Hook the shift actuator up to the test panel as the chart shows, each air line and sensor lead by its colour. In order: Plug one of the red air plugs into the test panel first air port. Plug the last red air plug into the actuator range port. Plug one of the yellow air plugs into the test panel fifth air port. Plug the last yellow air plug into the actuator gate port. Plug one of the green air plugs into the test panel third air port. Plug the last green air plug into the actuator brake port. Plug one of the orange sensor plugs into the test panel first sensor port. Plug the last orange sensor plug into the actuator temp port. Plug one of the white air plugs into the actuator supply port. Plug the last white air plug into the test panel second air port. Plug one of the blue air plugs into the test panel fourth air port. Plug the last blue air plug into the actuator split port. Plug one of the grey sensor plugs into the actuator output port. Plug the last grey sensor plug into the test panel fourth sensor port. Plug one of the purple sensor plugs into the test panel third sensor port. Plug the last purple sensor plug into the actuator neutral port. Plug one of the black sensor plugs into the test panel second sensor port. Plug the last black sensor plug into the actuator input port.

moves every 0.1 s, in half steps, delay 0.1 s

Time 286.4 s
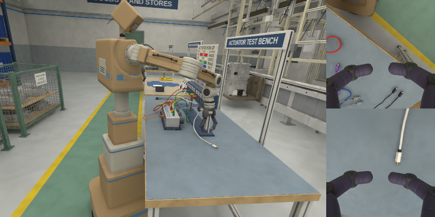C518 R573609487508599488584500555022t500481630i500519631e533518464 L450575674500600500427500568022t500519630i500481631e402493693

R539548515
R539550515
R537544513 L496498500
R529536512
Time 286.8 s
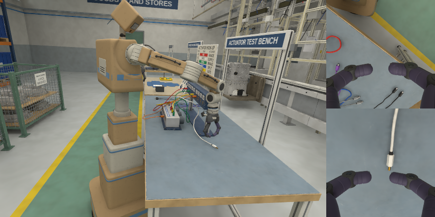C518 R582620490507599488584500555025t500479630i500520631e537525476 L450575674500600500427500568022t500519630i500481631e402493693

R517518507
hold
hold
hold
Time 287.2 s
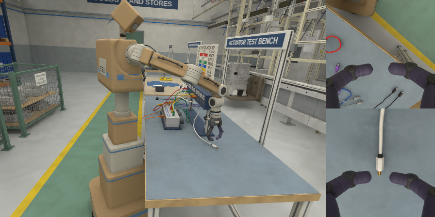C518 R585624491507599488584500555026t500479630i500520631e538527480 L450575674500600500427500568022t500519630i500481631e402493693

hold
R496518498t500501500i500499499
R496538498t500503499i500495498
R496544498t500501500i500499500
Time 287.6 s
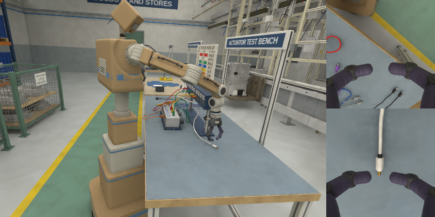C518 R585627491508599488584500555025t500479630i500520631e537529482 L450575674500600500427500568022t500519630i500481631e402493693

R496536498t500503499i500496498
R496528500t500505498i500493497
R496522500t500499500i500500501
R496512500t500501500i500498500
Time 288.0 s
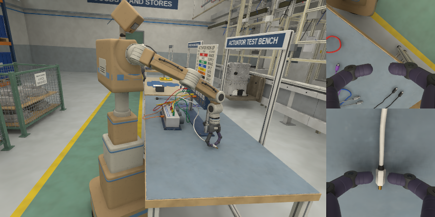C518 R585634491508599488584500555017t500482629i500516629e537533486 L450575674500600500427500568022t500519630i500481631e402493693

R498502498t500498502i500504502
Ri500504502
Ri500504503
Rt500504502i500498502
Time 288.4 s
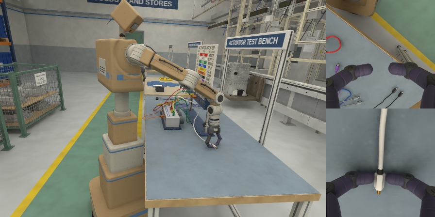C518 R585636491508599488584500555016t500483628i500515629e537535487 L450575674500600500427500568022t500519630i500481631e402493693

Ri500497502
Ri500497501
Rt500499500i500499500
Rt500503498i500493497
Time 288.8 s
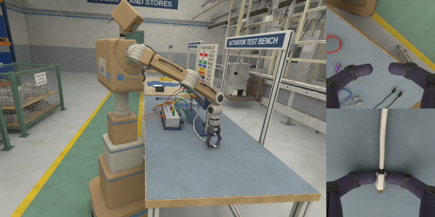C518 R585636491508599488584500555012t500486629i500514630e537535487 L450575674500600500427500568022t500519630i500481631e402493693

Rt500507496i500488493
Rt500508496i500486493
Rt500508496
Ri500487494
Rt500508497
hold
R496494498t500510496i500485492
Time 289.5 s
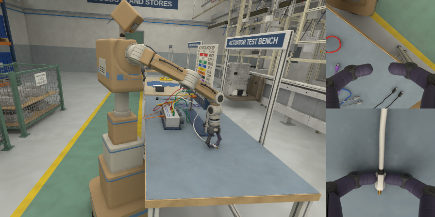C518 R585636491508599488584500555009t500487628i500512629e537535487 L450575674500600500427500568022t500519630i500481631e402493693

R496460500t500510495i500483491
R502420500498498500500t500511493i500481489
R518394499496492500500t500512493
R528382498492488503500
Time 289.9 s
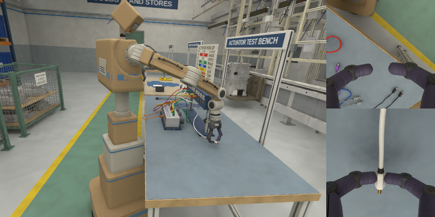C518 R586626491508599488583500556007t500488629i500511629e537530482 L450575674500600500427500568022t500519630i500481631e402493693

R508380497490482503500e511432491
R472382500492478505500e501426462
R434398500492476505500e489428443
R408410506493472507500e481430443
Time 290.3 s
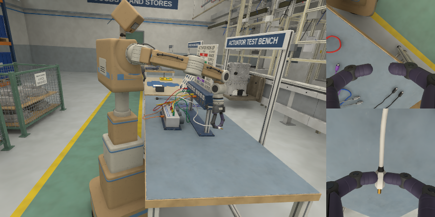C518 R585602491509598484574504567007t500488629i500512630e539515476 L450575674500600500427500568022t500519630i500481631e402493693

R393418517495468508500e483430459 Le504504500
R396424531495468510500e489426487
R406432554497466512500e499424518
R418436577497464512500e508418548
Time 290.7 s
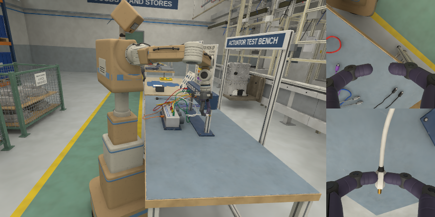C518 R563584498509598482554510584007t500488629i500512630e534497467 L450575674500600500426500568022t500519630i500481631e402494693

R438442597499464512500e512416577
R455450608501462512500e510420596
R466456619503460512500
R474462623505458510500
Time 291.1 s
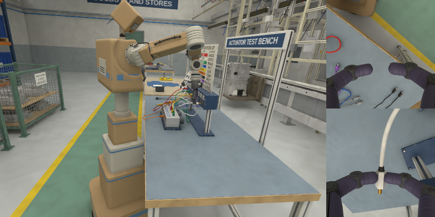C518 R553574520507599484528513595007t500488629i500512630e537481485 L450575674500600500427500568022t500519630i500481631e402494693

R480470624507460509500
R486474626507460507500i500481487
R489476627508460505500t500510494i500482489e492484599
R488478625510460505500t500508495i500485491e486488596
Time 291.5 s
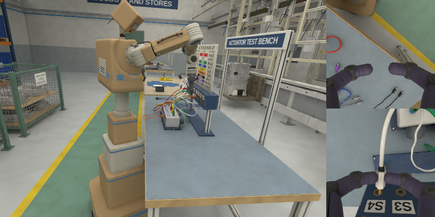C518 R550569544506599489502511599007t500488629i500512630e537478500 L450575674500600500427500568022t500519630i500481631e402494693

R488480623510464503500t500507496i500487492e481494590
R488482623512466499500t500508495i500485490e477500590
R486482620512470497500t500510494i500483489e473502585
R485484608512476497500t500511493i500481487e470504577
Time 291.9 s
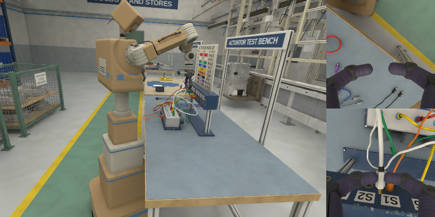C518 R548565574506600498473503596007t500488629i500512630e532476525 L450575674500600500427500568022t500519630i500481631e402494693

R491490565508486497500
R498496518i500480486
Rt500510494i500482488
Rt500506497i500488493
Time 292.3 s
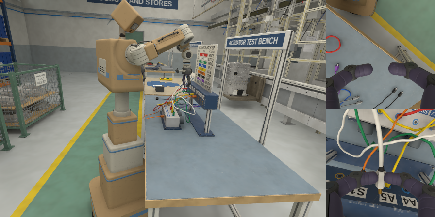C518 R547564583507600502467501594007t500488629i500512630e529476531 L450575674500600500427500568022t500519630i500481631e402494693

Rt500504498i500491494
R498496498502500500500
B501502499
R500498496 B504509496
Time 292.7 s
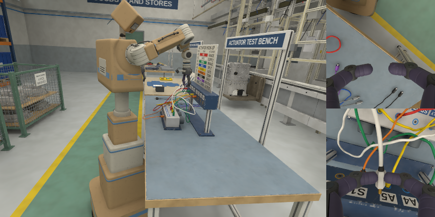C518 R547564583507600503467500594007t500488629i500512630e529476530 L450575675500600500427500568022t500519630i500481631e402494693

B508520491
B512532486
B516541482
B519548478
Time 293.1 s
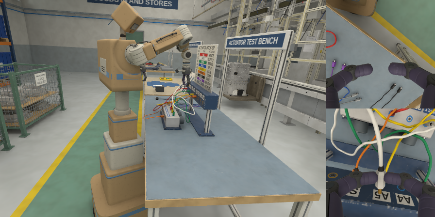C518 R546564592507600503471500596007t500488629i500512630e526477540 L452575687500600500429500571022t500519630i500481631e405494707

B522555475
B524560473
B525562472
B524562473
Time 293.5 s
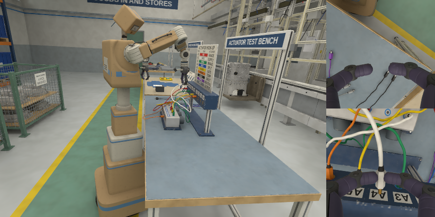C518 R545564607507600502477500597007t500488629i500512630e522477554 L458575708500600500434500575022t500519630i500481631e411494728

B524561473
B523557475
B521551477
B517542481
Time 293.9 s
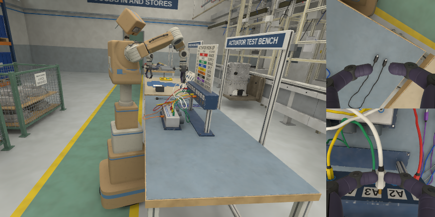C518 R544564625508600501485500599007t500488629i500512630e518476573 L465575732500600499440501580022t500519630i500481631e421494756

B513535484
B508523490
B505513495
hold
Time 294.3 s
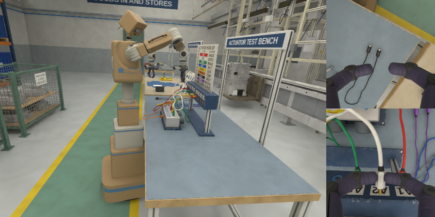C518 R545564634508600501489500599007t500488629i500512630e516476585 L470575744500600499443501582022t500519630i500481631e428493773

hold
hold
hold
hold
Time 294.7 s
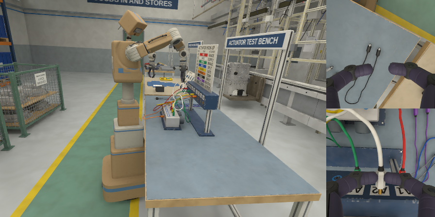C518 R545564634508600501489500599008t500488629i500512630e516476586 L470575744500600500443500583022t500519630i500481631e428494773

hold
L499496496
hold
hold
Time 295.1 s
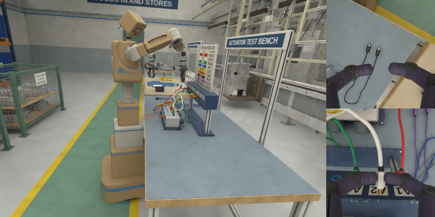C518 R545564634508600501489500599008t500488629i500512630e516476586 L470575744500600499443500582022t500519630i500481631e428494773

hold
hold
hold
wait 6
Rt500504498i500490493
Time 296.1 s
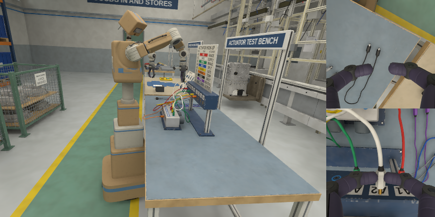C518 R545564634508600501489500599008t500488629i500512630e516476586 L470575744500600499443500582022t500519630i500481631e428494773

hold
hold
hold
hold
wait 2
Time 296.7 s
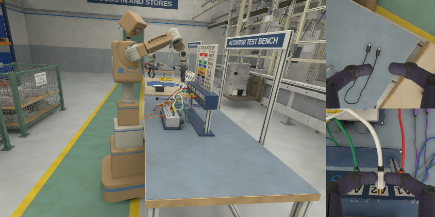C518 R545564634508600501489500599008t500488629i500512630e516476586 L470575744500600499443500582022t500519630i500481631e428494773

hold
hold
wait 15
R499520496499500504500
R501542496499502509500
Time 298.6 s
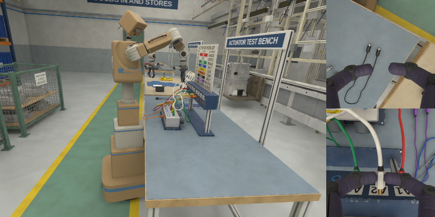C518 R545565634506600501489500599008t500488629i500512630e516478586 L470575744500600499443501582022t500519630i500481631e428494773

R505558496499502511500
R510564499499502511500
R516556499t500504499i500491494
R518540498501500502500i500490494
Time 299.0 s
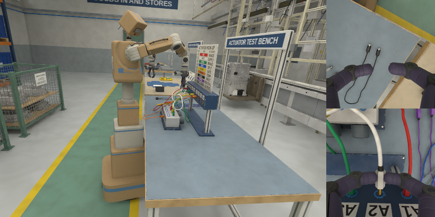C518 R547577634499600500490500600008t500488629i500512630e518485590 L470575744500600500443500582022t500519630i500481631e428494773

R512520498501500502500t500505498i500488492
R503506497i500490493
Rt500504498i500491494
R497498497501500497500
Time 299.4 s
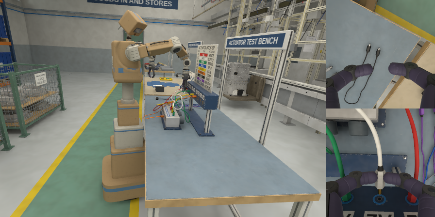C518 R549581634498600500490500600008t500488630i500511630e519490593 L470575744500600499443500582022t500519630i500481631e428494773

hold
hold
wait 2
R496496495
R496496493
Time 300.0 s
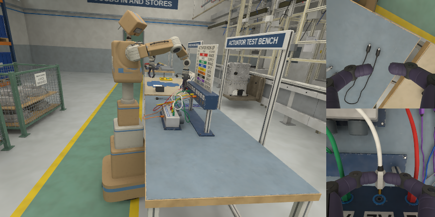C518 R549581634499600500490500600008t500487630i500511630e519490592 L470575744500600499443500582022t500519630i500481631e428494773

hold
hold
hold
R504498499
R511498501
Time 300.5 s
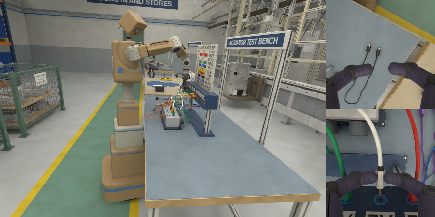C518 R549581634499600500490500600008t500487630i500511630e519490592 L470575744500600499443500582022t500519630i500481631e428494773

R513498500499502503500
R510498497
R508498498500500500500
R506498498
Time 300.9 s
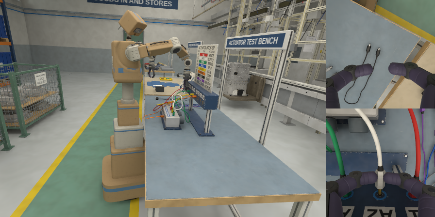C518 R552581634498600499491500600008t500487630i500511630e519491595 L470575744500600499443500582022t500519630i500481631e428494773

R503498497
hold
Rt500506497i500489492
Rt500507497i500487492
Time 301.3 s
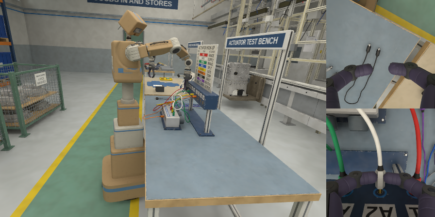C518 R553581634498600499491500600008t500488630i500511630e518491596 L470575744500600499443500582022t500519630i500481631e428494773

Rt500508496i500486490
Rt500509495i500484489
R501496496t500512493i500481485
R505496496t500513492i500479484
R510496497t500514492i500477483
R514498498
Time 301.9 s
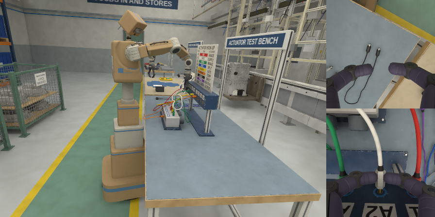C518 R553581634498600499491500600007t500488630i500512630e518492596 L470575744500600499443500582022t500519630i500481631e428494773

R512498498
R516496499501500497500e495516518
R518496498e495520518
hold
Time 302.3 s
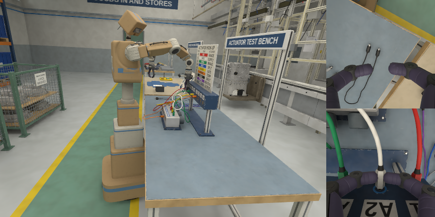C518 R555581635498600499490500600007t500488630i500511630e518493598 L470575744500600500443501582022t500519630i500481631e429494773

hold
hold
R501498496
R492498494
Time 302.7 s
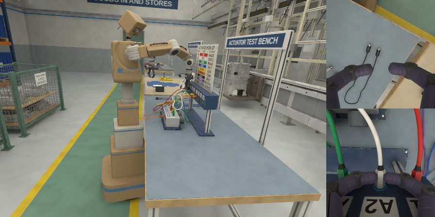C518 R555581635498600500490500600007t500488630i500511630e518495599 L470575744500600499443500582022t500519630i500481631e429494773

hold
Rt500512492i500479484
R492498496
hold
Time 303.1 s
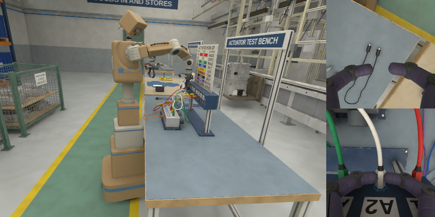C518 R555581635499600500491500600007t500488630i500511630e518493597 L471575744500600499443500582022t500519630i500481631e428494773

Rt500510495i500483489
Rt500503499i500494497
Rt500499500i500501500
Rt500497500i500503500
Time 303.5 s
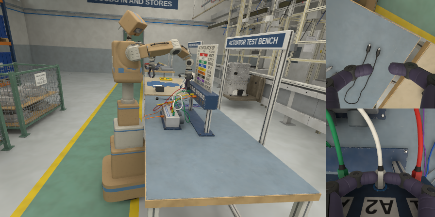C518 R555581635499600500491500600008t500488630i500511631e518493597 L470575744500600499443500582022t500519630i500481631e428494773

Rt500494500i500505500
Rt500492500i500508500
Rt500495500i500506500
Rt500498500i500503500
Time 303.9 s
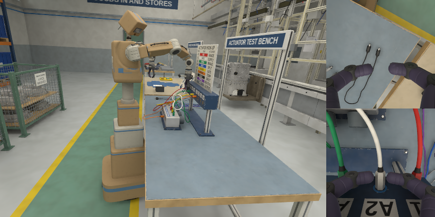C518 R555581635499600500491500600022t500480630i500518631e518494597 L470575744500600499443500582022t500519630i500481631e428494773

hold
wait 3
R492462496
R487428492
R468422470500496500500
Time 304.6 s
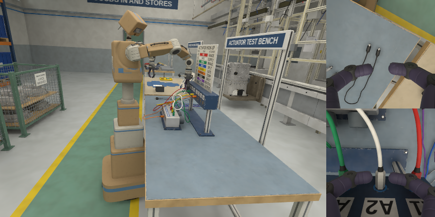C518 R554576635499600500491500600023t500480630i500519631e518489595 L470575744500600499443500582022t500519630i500481631e428494773

R451436444500490500500
R446466416501482502500
R448494397499478503500
R450512390499474503500e501492391
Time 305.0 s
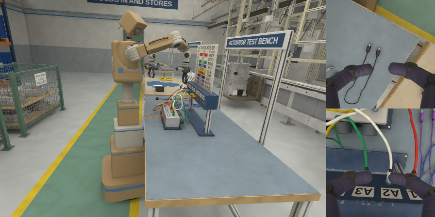C518 R545566622499600500481500598023t500480630i500519631e520480573 L470575744500600499443501582022t500519630i500481631e428494773

R452516389500472500500e493496391
R452518387500470500500e486504389
R452518387499470503500e479510395
R452518387499470503500e472514398
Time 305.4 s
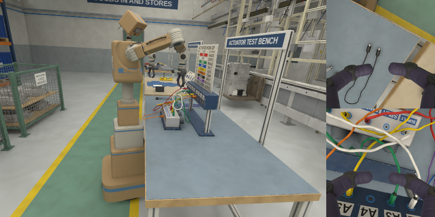C518 R535570599500600500462500592023t500480630i500519631e516481549 L470575744500600499443501582022t500519630i500481631e428494773

R454518389498474501500e465518402
R455518392498478501500e459524404
R460516406499482503500e457526417
R474508443
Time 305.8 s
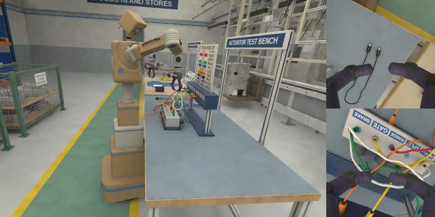C518 R526574577500600500445500584023t500480630i500519631e507485528 L470575744500600499443501582022t500519630i500481631e428494773

hold
R497498499498500501500
hold
E502500
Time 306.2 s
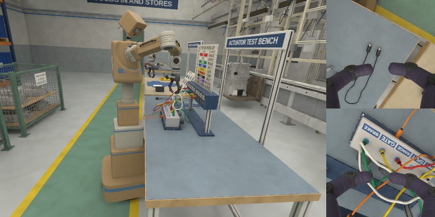C518 R524575572499600500443500582023t500480630i500519631e506486526 L471575744500600500443500582022t500519630i500481631e428494773

E515500
E541500
E574500
E606500
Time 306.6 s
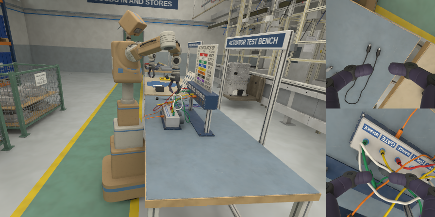C518 R524575572499600500443500582023t500480630i500519631e506486526 L470575744500600500443500582022t500519630i500481631e428494773

E631500
E647500
E652500
E645500
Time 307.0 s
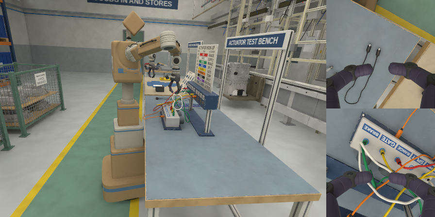C518 R524575572499600500443500582023t500480630i500519631e506486526 L470575744500600500443500582022t500519630i500481631e428494773

E626500
E599500
E563500
hold
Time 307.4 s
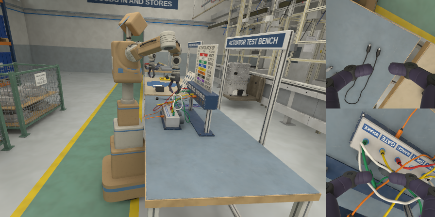C518 R524575572499600500443500582023t500480630i500519631e506486526 L470575744500600500443500582022t500519630i500481631e428494773

hold
hold
hold
hold
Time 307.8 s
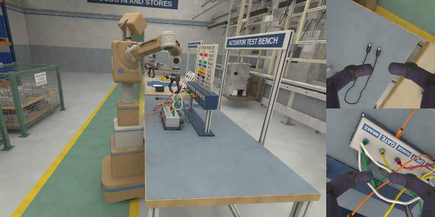C518 R524575572499600500443500582023t500480630i500519631e506486526 L470575744500600500443500582022t500519630i500481631e428494773

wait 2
B500501497
B499502490
B498504481
B497506471
